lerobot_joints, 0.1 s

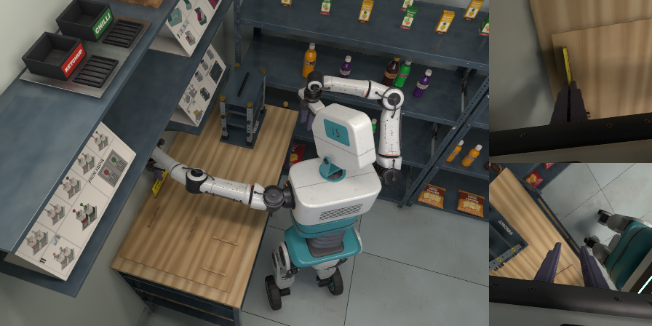R joints 140 10 -101 83 -42 96 145, 368 -2 374, 0 0 -100, -96 -26 0, 38. L joints 103 67 -122 37 -71 82 -64, 426 697 83, 0 0 -100, -51 -86 0, 2. Torso joints 392. Base. Camera -643 503 1727, 54 -12 -83, -22 -97 -1
{"right_j1.pos": 139.5, "right_j2.pos": 10.1, "right_j3.pos": -101.4, "right_j4.pos": 82.8, "right_j5.pos": -41.9, "right_j6.pos": 95.6, "right_j7.pos": 144.7, "right_grip.pos": 30, "left_j1.pos": 102.7, "left_j2.pos": 66.9, "left_j3.pos": -121.9, "left_j4.pos": 36.8, "left_j5.pos": -70.6, "left_j6.pos": 82.2, "left_j7.pos": -63.8, "left_grip.pos": 1, "t1.pos": 392.3, "forward.pos": 0.0, "left.pos": 0.0, "turn_left.pos": 0.0}

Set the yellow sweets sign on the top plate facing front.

{"right_j1.pos": 139.6, "right_j2.pos": 10.2, "right_j3.pos": -101.4, "right_j4.pos": 83.0, "right_j5.pos": -41.9, "right_j6.pos": 95.5, "right_j7.pos": 144.8, "right_grip.pos": 30, "left_j1.pos": 106.7, "left_j2.pos": 67.0, "left_j3.pos": -121.8, "left_j4.pos": 37.1, "left_j5.pos": -73.0, "left_j6.pos": 85.5, "left_j7.pos": -63.3, "left_grip.pos": 0, "t1.pos": 392.4, "forward.pos": 0.0, "left.pos": 0.0, "turn_left.pos": 0.0}
